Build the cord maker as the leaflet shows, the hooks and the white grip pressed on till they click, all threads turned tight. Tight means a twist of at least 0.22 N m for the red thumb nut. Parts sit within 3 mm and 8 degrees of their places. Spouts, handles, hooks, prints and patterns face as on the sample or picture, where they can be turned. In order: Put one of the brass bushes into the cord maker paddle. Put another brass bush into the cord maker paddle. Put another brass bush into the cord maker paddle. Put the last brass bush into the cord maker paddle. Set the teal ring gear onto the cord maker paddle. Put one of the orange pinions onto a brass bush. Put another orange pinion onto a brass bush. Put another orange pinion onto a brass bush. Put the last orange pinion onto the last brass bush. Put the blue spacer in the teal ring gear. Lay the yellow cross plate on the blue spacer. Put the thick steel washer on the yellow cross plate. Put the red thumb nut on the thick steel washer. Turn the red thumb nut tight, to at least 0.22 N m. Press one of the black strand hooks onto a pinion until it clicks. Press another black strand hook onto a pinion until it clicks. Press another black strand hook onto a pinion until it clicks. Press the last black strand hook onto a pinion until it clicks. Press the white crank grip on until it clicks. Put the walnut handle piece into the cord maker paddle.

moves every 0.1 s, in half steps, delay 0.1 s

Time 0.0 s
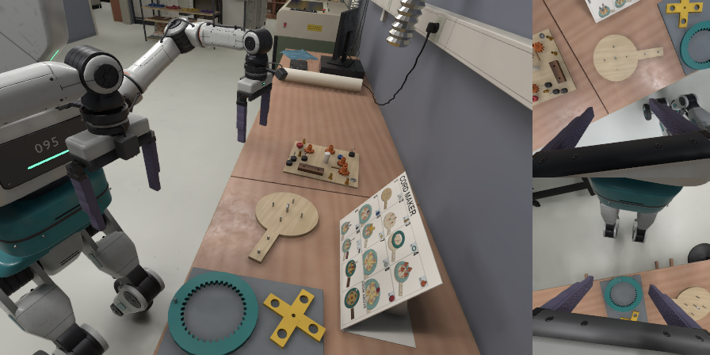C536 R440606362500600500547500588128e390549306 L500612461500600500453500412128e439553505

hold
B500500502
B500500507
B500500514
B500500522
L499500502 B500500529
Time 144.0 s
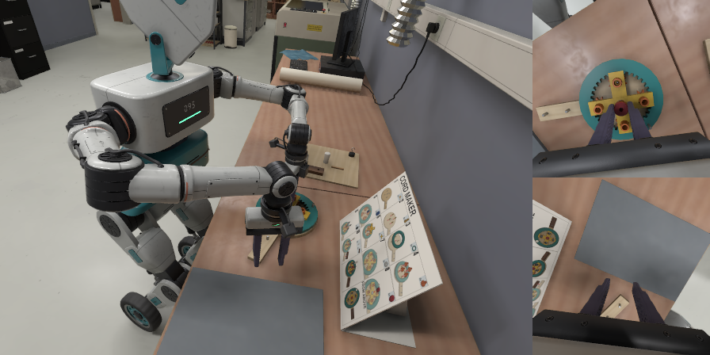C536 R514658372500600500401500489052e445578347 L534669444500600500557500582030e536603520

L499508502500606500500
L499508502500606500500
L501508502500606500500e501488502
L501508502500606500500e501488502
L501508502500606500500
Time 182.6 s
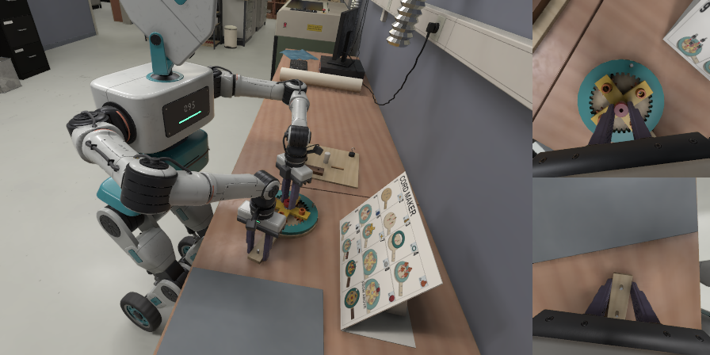C536 R509682398500600500412500547042e455585354 L534671444500600500556500417030e536598519

L498506499502610501500
L496506501502610501500e501492498
L498504501500608500500
L499504502500610500500
L499504502502610501500
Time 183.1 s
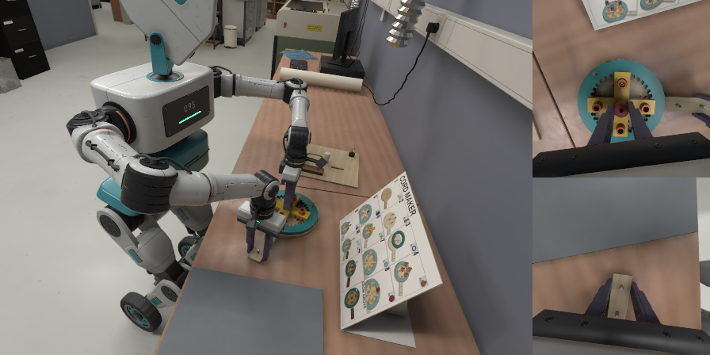C536 R509682398500600500412500547042e455585354 L534671444500600500460500409031e536597519

L499502502502608501500
L499502502500610500500
L499502502500602500500
L500502500500566500500
hold
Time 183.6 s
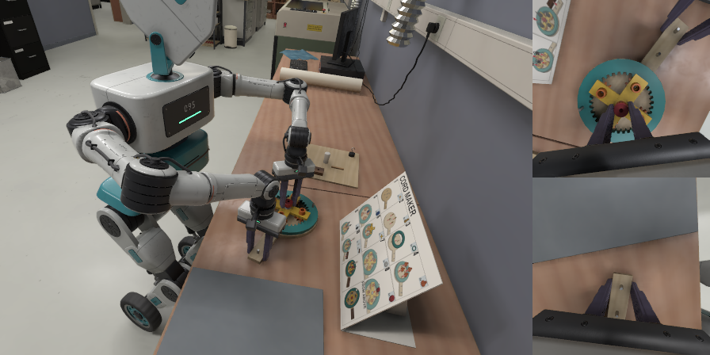C536 R509682398500600500412500547042e455585354 L534672445500600500402500478032e536597519

L500500500500506500500
hold
hold
R500500500500500500513 L500500500500500500512
hold
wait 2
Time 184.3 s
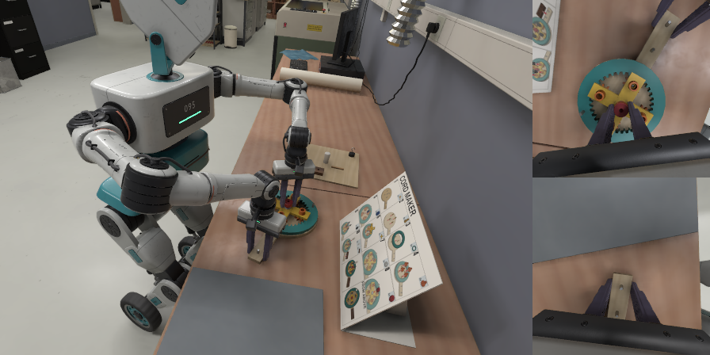C536 R509682398500600500412500547042e455585354 L534672445500600500401500483031e536597519

hold
hold
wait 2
R500494500 L500494500
R500486500 L500486500
R500472500 L500476500
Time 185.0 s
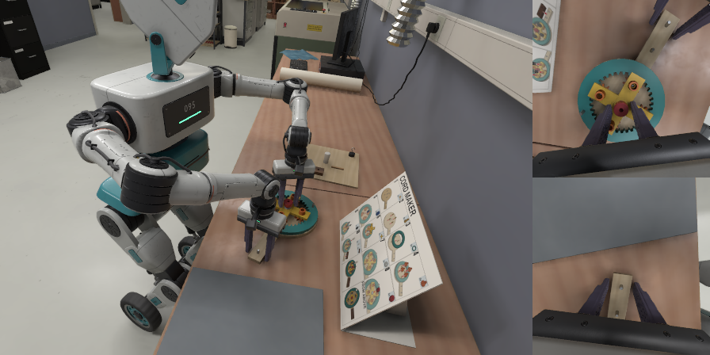C536 R509681398500600500412500547055e455585354 L534671445500600500401500483043e536597519

R499462498500500500505 L502468501500498500480
R497448489 L508454508496488499500
R493438478 L518448519494476498500
R487442455 L535460540492470498500e495480561
R480452433 L552480561492468498500e489490580
